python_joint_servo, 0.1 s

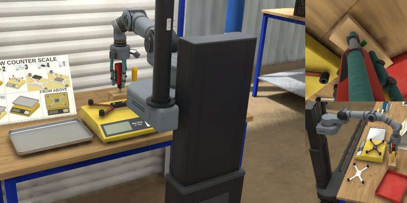R joints -3 10 76 38 -22 77 -120, 727 -59 120, 0 0 -100, 100 1 0, 55. Torso joints 868. Base. Camera -965 716 768, 80 -46 -37, -49 -87 3
arm.servo_j([-0.047, 0.176, 1.330, 0.667, -0.383, 1.351, -2.088])
arm.gripper.move(0.055)
torso.move(0.868)
base.move(0.000, 0.000, 0.000)

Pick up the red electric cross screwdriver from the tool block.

arm.servo_j([-0.046, 0.174, 1.331, 0.664, -0.385, 1.353, -2.090])
